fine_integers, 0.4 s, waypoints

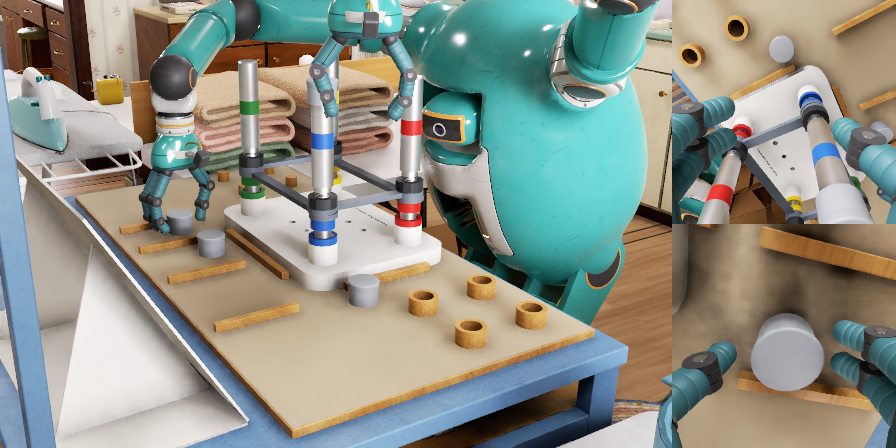R 572 -160 35, 2 1 -100, 96 27 2, 63, tips 0 -41 145, 12 40 146, -12 39 146. L 452 218 284, -3 -6 -100, 86 -51 1, 63, tips 0 41 145, 12 -40 146, -12 -40 146. Base. Camera 1012 1100 516, -47 -81 -35, -86 51 0
57161,-15964,3512,18885,25014,332,6284,0,-4053,14529,1152,3959,14631,-1151,3924,14604,45232,21754,28388,26897,15419,-887,6340,0,4082,14529,1152,-3958,14623,-1152,-3977,14632,0,0,0

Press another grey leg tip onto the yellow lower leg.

57161,-15964,3512,18888,25012,328,6307,0,-4075,14530,1151,3939,14622,-1151,3957,14607,45161,22327,11950,22333,20627,-1861,6385,0,4065,14511,1152,-3993,14626,-1152,-4012,14635,0,-2,0
